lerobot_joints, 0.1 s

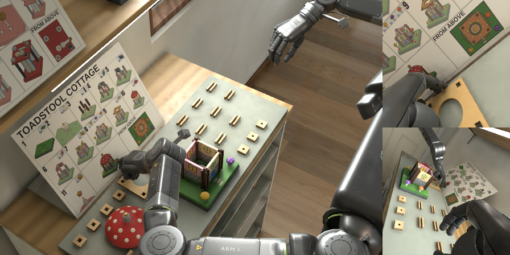R joints 99 88 -96 92 141 -67 -71, 407 -398 1042, 13 28 -95, 40 86 31, 32, tips 15 24 124, 24 71 125, 7 70 125, -10 41 66, -22 39 59. L joints 82 29 -96 87 44 -63 70, 586 102 883, 2 3 -100, -100 3 -2, 96, tips 15 9 124, 24 -103 125, 6 -103 125, -10 -40 64, -21 -39 58. Torso joints 308. Base. Camera 41 686 2014, 35 -55 -76, -84 -54 0
{"right_j1.pos": 98.6, "right_j2.pos": 88.0, "right_j3.pos": -95.9, "right_j4.pos": 92.4, "right_j5.pos": 141.3, "right_j6.pos": -67.0, "right_j7.pos": -71.1, "right_grip.pos": 33, "right_thumb_x.pos": 15.4, "right_thumb_y.pos": 23.6, "right_thumb_z.pos": 124.1, "right_index_x.pos": 23.9, "right_index_y.pos": 70.7, "right_index_z.pos": 125.4, "right_middle_x.pos": 6.5, "right_middle_y.pos": 70.2, "right_middle_z.pos": 124.9, "right_ring_x.pos": -10.2, "right_ring_y.pos": 40.5, "right_ring_z.pos": 65.5, "right_little_x.pos": -21.8, "right_little_y.pos": 39.2, "right_little_z.pos": 59.3, "left_j1.pos": 81.8, "left_j2.pos": 28.5, "left_j3.pos": -95.7, "left_j4.pos": 87.3, "left_j5.pos": 44.5, "left_j6.pos": -63.5, "left_j7.pos": 69.9, "left_grip.pos": 100, "left_thumb_x.pos": 14.6, "left_thumb_y.pos": 9.2, "left_thumb_z.pos": 123.8, "left_index_x.pos": 24.0, "left_index_y.pos": -102.8, "left_index_z.pos": 125.3, "left_middle_x.pos": 6.3, "left_middle_y.pos": -102.6, "left_middle_z.pos": 125.1, "left_ring_x.pos": -9.8, "left_ring_y.pos": -40.1, "left_ring_z.pos": 64.2, "left_little_x.pos": -21.2, "left_little_y.pos": -39.1, "left_little_z.pos": 57.9, "t1.pos": 308.5, "forward.pos": 0.0, "left.pos": 0.0, "turn_left.pos": 0.0}

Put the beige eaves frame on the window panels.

{"right_j1.pos": 98.6, "right_j2.pos": 88.1, "right_j3.pos": -95.9, "right_j4.pos": 92.4, "right_j5.pos": 141.3, "right_j6.pos": -67.0, "right_j7.pos": -71.1, "right_grip.pos": 33, "right_thumb_x.pos": 15.5, "right_thumb_y.pos": 23.5, "right_thumb_z.pos": 124.1, "right_index_x.pos": 23.9, "right_index_y.pos": 71.0, "right_index_z.pos": 125.3, "right_middle_x.pos": 6.5, "right_middle_y.pos": 70.3, "right_middle_z.pos": 124.9, "right_ring_x.pos": -10.3, "right_ring_y.pos": 40.3, "right_ring_z.pos": 65.1, "right_little_x.pos": -21.1, "right_little_y.pos": 39.1, "right_little_z.pos": 58.5, "left_j1.pos": 83.1, "left_j2.pos": 29.0, "left_j3.pos": -94.8, "left_j4.pos": 88.4, "left_j5.pos": 45.8, "left_j6.pos": -65.1, "left_j7.pos": 69.2, "left_grip.pos": 85, "left_thumb_x.pos": 14.5, "left_thumb_y.pos": -3.6, "left_thumb_z.pos": 126.4, "left_index_x.pos": 23.8, "left_index_y.pos": -97.9, "left_index_z.pos": 126.8, "left_middle_x.pos": 6.3, "left_middle_y.pos": -97.5, "left_middle_z.pos": 126.0, "left_ring_x.pos": -9.8, "left_ring_y.pos": -40.1, "left_ring_z.pos": 61.2, "left_little_x.pos": -20.2, "left_little_y.pos": -40.1, "left_little_z.pos": 54.9, "t1.pos": 308.4, "forward.pos": 0.1, "left.pos": 0.0, "turn_left.pos": 0.0}
